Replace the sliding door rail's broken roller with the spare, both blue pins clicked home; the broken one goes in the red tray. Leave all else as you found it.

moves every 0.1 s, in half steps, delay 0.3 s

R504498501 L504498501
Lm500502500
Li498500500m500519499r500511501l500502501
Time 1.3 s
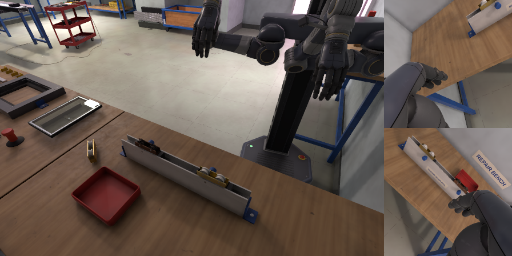C540 R515567445500600500465500406096t515488623i521606624m504606625r487607622l472604602e519576516 L600583397500600500535500594096t515512623i521394624m504394625r487393622l472396602e614590470

L501500502i496500500m500544485r500542494l502524507
Li495500500m501556462r502564467l506554496
Lm502542456r503552448l507562468
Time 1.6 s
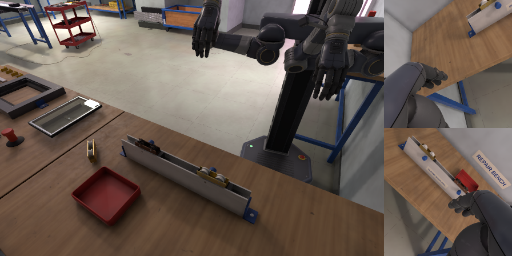C540 R515567445500600500465500406096t515488623i521606624m504606625r487607622l472604602e519576516 L600583397500600500535500594096t515512623i521394624m504399625r488395622l472396602e614590469

Li498500500m502519468r502524453l504539454
hold
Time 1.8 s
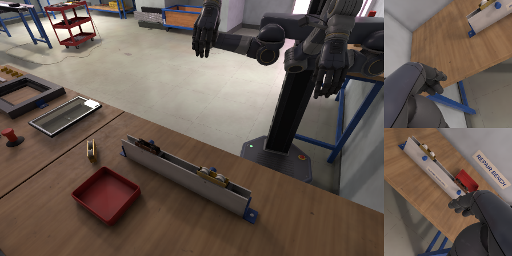C540 R515567445500600500465500406096t515488623i521606624m504606625r487607622l472604602e519576516 L600583397500600500535500594081t515512623i517394624m504438610r488436615l474422609e614590470

Lm501501493l500499483
Lm500500495r500500498
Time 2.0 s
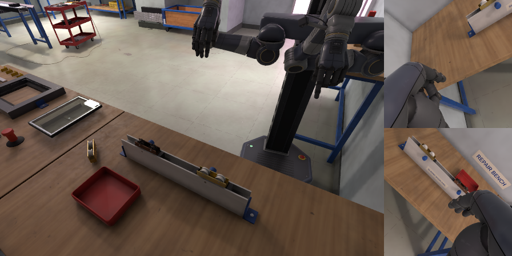C540 R515567445500600500465500406096t515488623i521606624m504606625r487607622l472604602e519576516 L600583397500600500535500594071t515512623i516396624m506456582r490460575l478462577e614590470

Lr500500498
Ri501500500r500489501l500498501 Ll501500499
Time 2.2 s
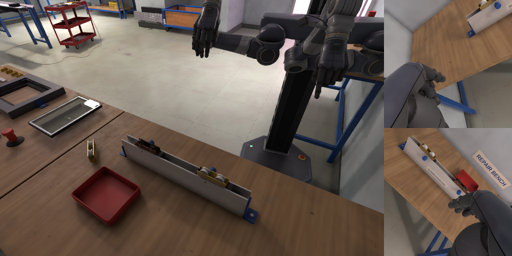C540 R515567445500600500465500406096t515488623i521606624m504606625r487607622l472604602e519576516 L600583397500600500535500594072t515512623i516395624m506457578r490460568l478461563e614590470

Ri502500500m501500500r500458494l502476507 Ll501500499
Rm502500500r502436467l506446496
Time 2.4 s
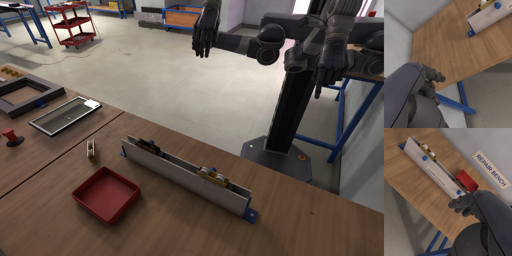C540 R515567445500600500465500406096t515488623i521606624m504606625r487607622l472604602e519576516 L600583397500600500535500594072t515512623i516395624m506456575r490460567l478461561e614590470

Rm502500500r503448447l507438468
Ri501500500r502475456l504461454
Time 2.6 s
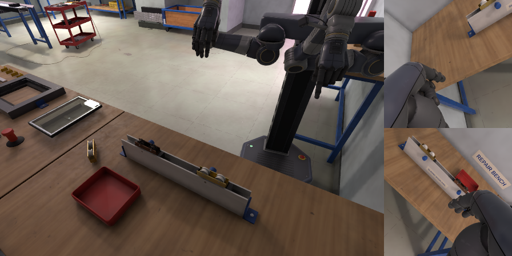C540 R515567445500600500465500406096t515488623i522605624m504606625r487591623l472598605e519576516 L600583397500600500535500594072t515512623i516394624m506456574r490460566l479461560e614590470

Rl502488462
hold
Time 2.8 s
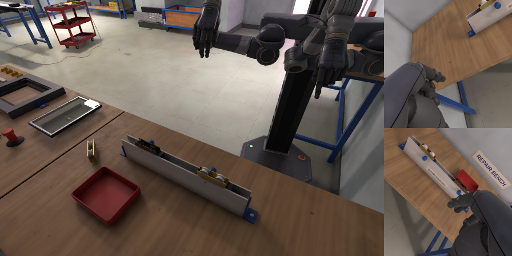C540 R515567445500600500465500406096t515488623i523606624m506606625r489543592l477551599e519576516 L600583397500600500535500594072t515512623i516394624m506456574r490460566l479461560e614590470

Rr500501495l501500494
Rr500500498l500500498 Le499504489
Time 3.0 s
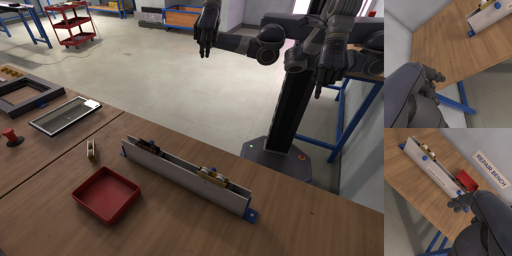C540 R515567445500600500465500406096t515488623i524605624m506606625r490539571l478539565e519576516 L600583397500600500535500594072t515512623i516394624m506456574r490460566l479461560e614590470

Rr500500498 Le497512479
Rr500500498
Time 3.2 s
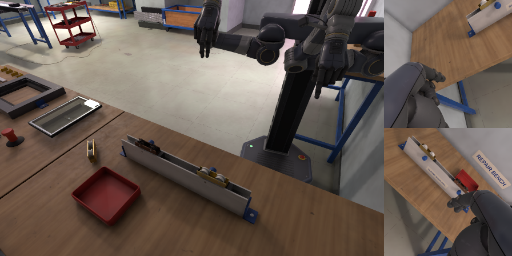C540 R515567445500600500465500406096t515488623i524605624m506606625r490539570l479539561e519576516 L600583397500600500535500594072t515512623i516394624m506456574r490460566l479461560e614590470

Rr500500498
hold
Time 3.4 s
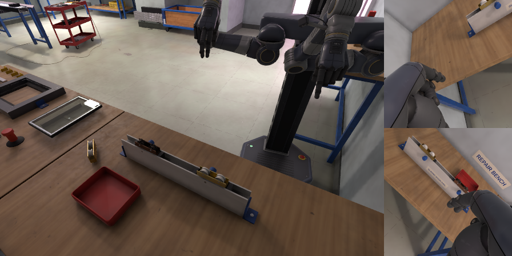C540 R515567445500600500465500406096t515488623i524605624m506606625r490539568l479539560e519576516 L599583397500600500535500594072t515512623i516394624m506456574r490460566l479461560e613592468

Rr500501499
hold
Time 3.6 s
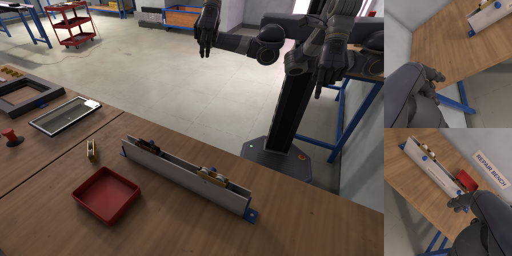C540 R515567445500600500465500406096t515488623i524605624m506606625r490539567l478539560e519576516 L600583397500600500535500594072t515512623i516394624m506456574r490460566l479461560e613592467

hold
B501499500
B505495500
B512486501
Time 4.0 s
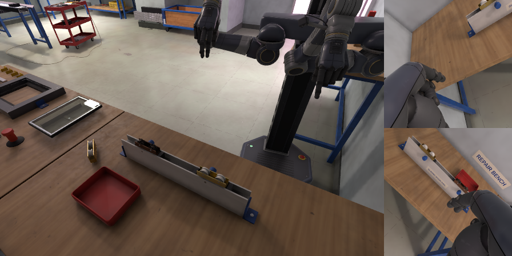C540 R515567445500600500465500406096t515488623i524605624m506606625r490540566l478539560e519576516 L600583397500600500535500594072t515512623i516394624m506456574r490460566l479461560e613592467

B521477501
R492504498 B529469501
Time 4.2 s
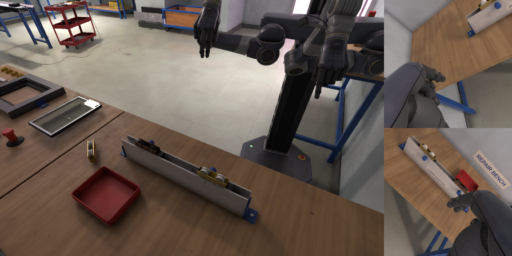C540 R515567445500600500465500406096t515488623i524605624m506606625r490540566l478539560e518576516 L599583397500600500535500594072t515512623i516394624m506456574r490460566l479461560e612592467

L495502497 B535463502
B540458503
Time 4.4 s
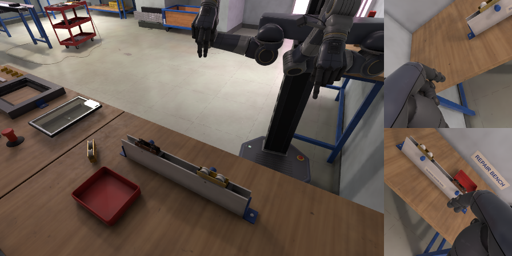C540 R509566442500600500465500406096t515488623i524605624m506606625r490540566l478539560e512576513 L594583395500600500534500594072t515512623i516394624m506456574r490460566l479461560e606592464

B542455502
B543454502
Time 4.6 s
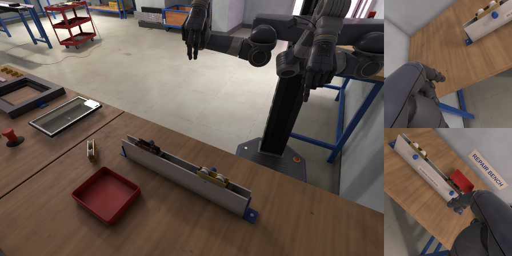C540 R498567437500600500466500406096t515488623i524605624m506606625r490540566l478539560e502577509 L583583390500600500534500594072t515512623i516394624m506456574r490460566l479461560e596592460

B542455502
B539457502
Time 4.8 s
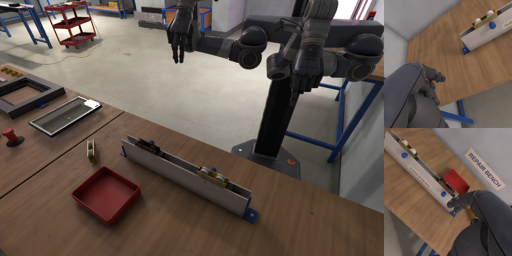C540 R485567431500600500466500406096t515488623i524605624m506606625r490540566l478539560e489576503 L571583384500600500534500594072t515512623i516394624m506456574r490460566l479461560e584592454

B534462502
B529469502
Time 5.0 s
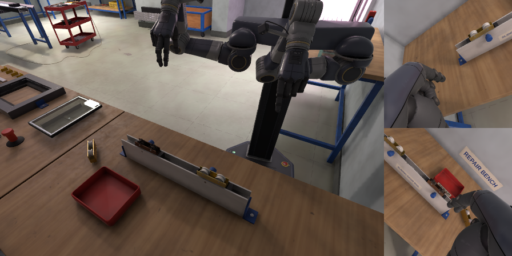C540 R473567425500600500466500406096t515488623i524605624m506606625r490540566l478539560e476576497 L558583379500600500534500594072t515512623i516394624m506456574r490460566l479461560e571592449

B522476501
B515484500
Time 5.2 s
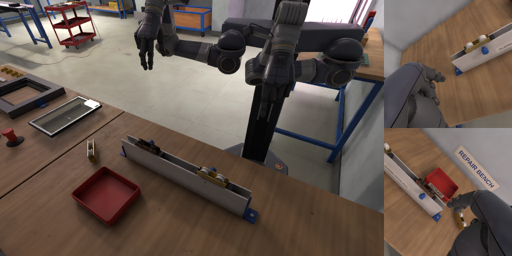C540 R462567420501600500467500406096t515488623i524605624m506606625r490540566l478539560e465576492 L547584374500600500533500594072t515512623i516394624m506456574r490460566l479461560e560592444

hold
hold
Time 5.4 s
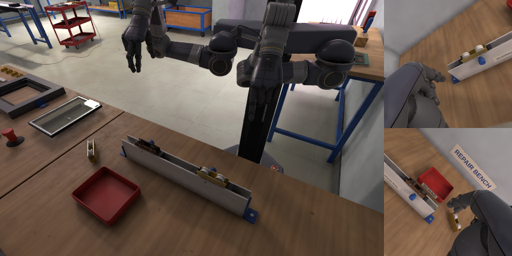C540 R455567417501600500467500406096t515488623i524605624m506606625r490540566l478539560e458576489 L540583371500600500533500594072t515512623i516394624m506456574r490460566l479461560e553592441

hold
hold
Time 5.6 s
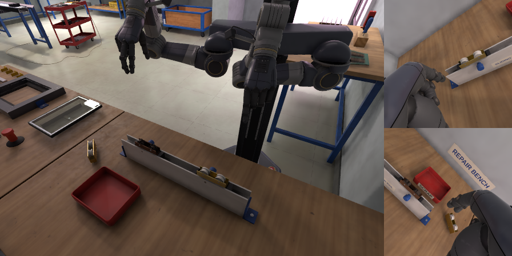C540 R452567416501600500467500406096t515488623i524605624m506606625r490540566l478539560e456576488 L538583370500600500533500594072t515512623i516394624m506456574r490460566l479461560e551592440

hold
hold
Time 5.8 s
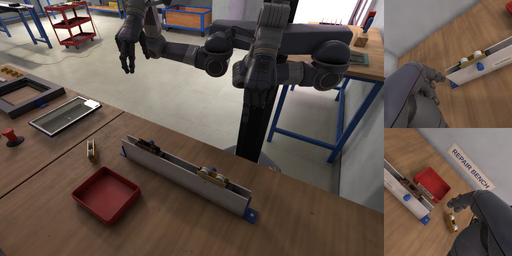C540 R454567417500600500467500406096t515488623i524605624m506606625r490540566l478539560e456576488 L540583370500600500533500594072t515512623i516394624m506456574r490460566l479461560e551592440

hold
hold
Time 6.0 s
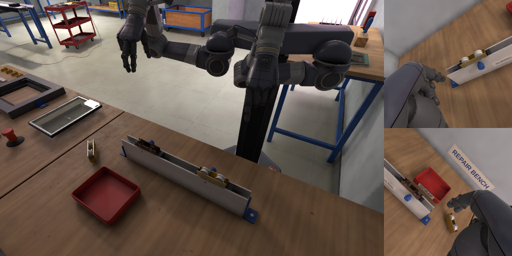C540 R454567417500600500467500406096t515488623i524605624m506606625r490540566l478539560e456576488 L539583370500600500533500594072t515512623i516394624m506456574r490460566l479461560e551592440

hold
hold
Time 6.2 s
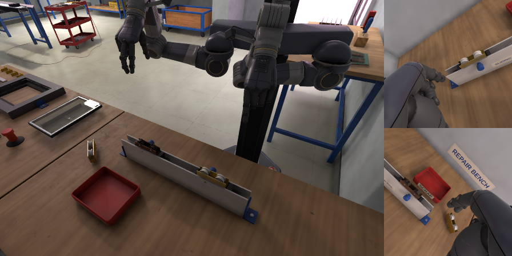C540 R453567416500600500467500406096t515488623i524605624m506606625r490540566l478539560e456576488 L539583370500600500533500594072t515512623i516394624m506456574r490460566l479461560e551592440

hold
L500496500
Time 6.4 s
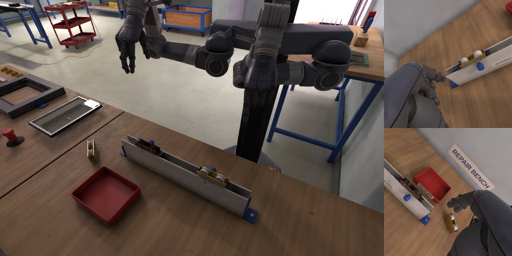C540 R453567416500600500467500406096t515488623i524605624m506606625r490540566l478539560e456576488 L539583370500600500533500594072t515512623i516394624m506456574r490460566l479461560e551592440

L499490498496502501500
L498478493489506503500e499506489
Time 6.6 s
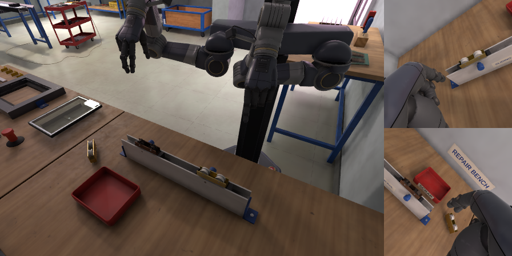C540 R453567416500600500467500406096t515488623i524605624m506606625r490540566l478539560e456576488 L539583370500600500533500594072t515512623i516394624m506456574r490460566l479461560e551592440

L493468488482508504500e499506481
L488456484478510505500e498504475
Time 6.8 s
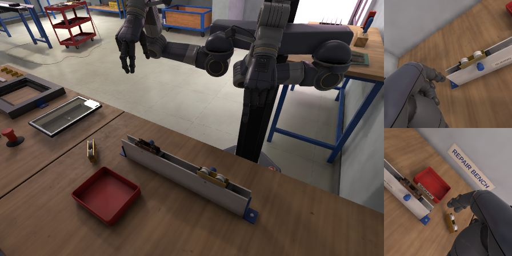C540 R453567416500600500467500406096t515488623i524605624m506606625r490540566l478539560e456576488 L538582370500600499534501594072t515512623i516394624m506456574r490460566l479461560e551592440

L483446485472514505500e499506467
L481438487467518501500e499510465
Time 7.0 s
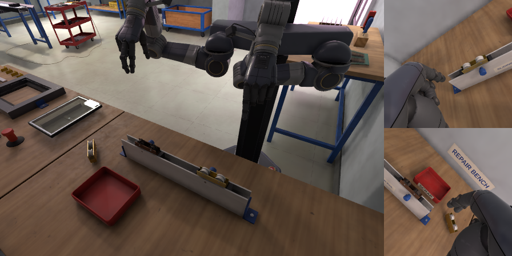C540 R453567416500600500467500406096t515488623i524605624m506606625r490540566l478539560e456576488 L537579368499600492537507593072t515512623i516394624m506456574r490460566l479461560e551592438

L476430489463520500500e500508461
L471424492459522499500e502510455
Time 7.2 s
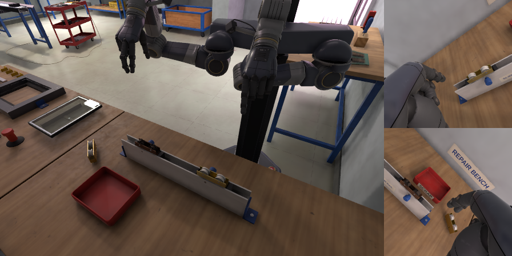C540 R453567416500600500467500406096t515488623i524605624m506606625r490540566l478539560e456576488 L535573366496598482541518589072t515512623i516394624m506456574r490460566l479461560e551593434

L465422499453526496500e504512447
L459422508451528491500e507512444
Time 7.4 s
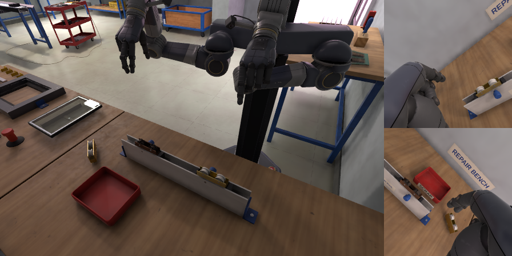C540 R453567416500600500467500406096t515488623i524605624m506606625r490540566l478539560e456576488 L532565364495595469548530583072t515512623i516394624m506456574r490460566l479461560e551594430

L455430515450528487500e510512440
L446438523447530482500e513510435
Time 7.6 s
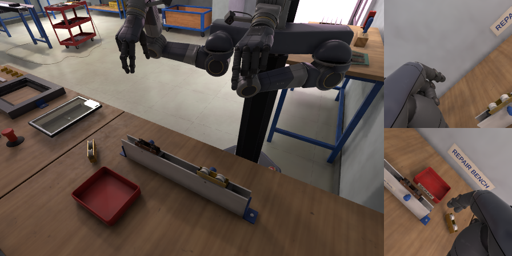C540 R453567416500600500467500406096t515488623i524605624m506606625r490540566l478539560e456576488 L528556363493588453556542571072t515512623i516394624m506456574r490460566l479461560e551595424

L438454529447530475500e518514432
L433472534448530470500e519508437
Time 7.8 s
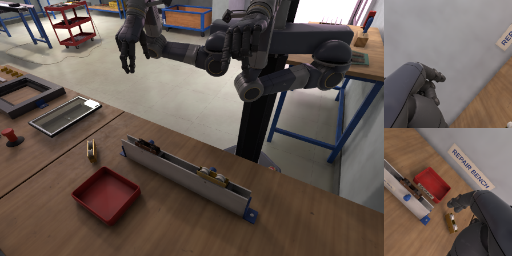C540 R453567416500600500467500406096t515488623i524605624m506606625r490540566l478539560e456576488 L522548364492578438565551556072t515512623i516394624m506456574r490460566l479461560e552595418

L430492539451532466500e523508438
L428504551450532462500e524504442
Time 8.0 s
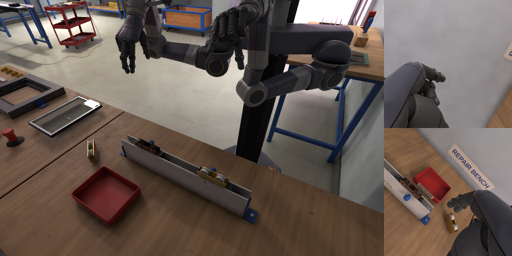C540 R453567416500600500467500406096t515488623i524605624m506606625r490540566l478539560e456576488 L515542366491564424575554537072t515512623i516394624m506456574r490460566l479461560e554596411

L432512567447534459500e521498454
L436524578447534457500e519498461
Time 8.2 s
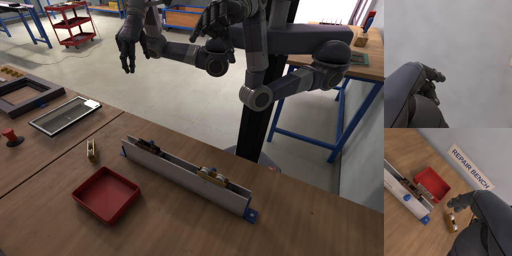C540 R453567416500600500467500406096t515488623i524605624m506606625r490540566l478539560e456576488 L507540370489550414586549518072t515512623i516394624m506456574r490460566l479461560e556597404

L440540579449532457500e518494465
L444558570452530456500e520494464
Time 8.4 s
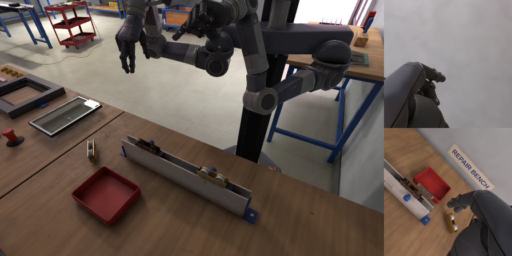C540 R453567416500600500467500406096t515488623i524605624m506606625r490540566l478539560e456576488 L499541377485534407593535498072t515512623i516394624m506456574r490460566l479461560e559597398

L449572561457530453500e519494468
L455584552460528454500e518496472
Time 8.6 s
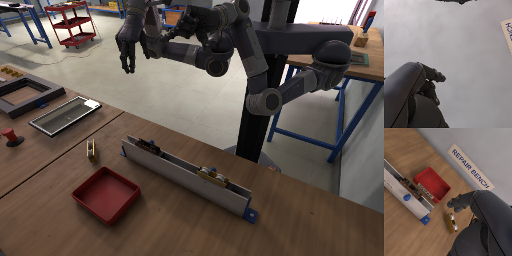C540 R453567416500600500467500406096t515488623i524605624m506606625r490540566l478539560e456576488 L492545385479519404597517482072t515512623i516394624m506456574r490460566l479461560e561596395

L464592542464524455500e517494474
L471596532468520456500e517492476
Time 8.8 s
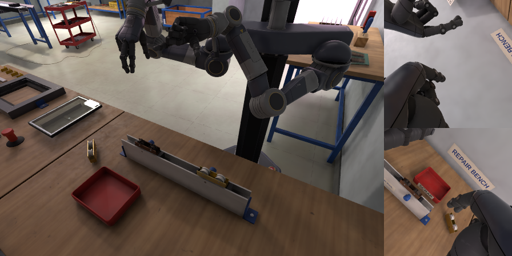C540 R453567416500600500467500406096t515488623i524605624m506606625r490540566l478539560e456576488 L485553392471507405595496470072t515512623i516394624m506456574r490460566l479461560e563596391

L479594523473518460500e516494477
L488592515477516463500e516498479
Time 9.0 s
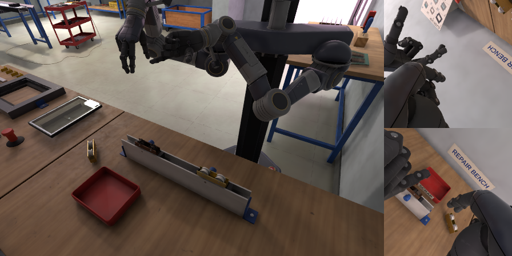C540 R453567416500600500467500406096t515488623i524605624m506606625r490540566l478539560e456576488 L480563396463499407590475464072t515512623i516394624m506456574r490460566l479461560e565595388

L494584509480514466500e512498485
L497574503485512469500e512494485
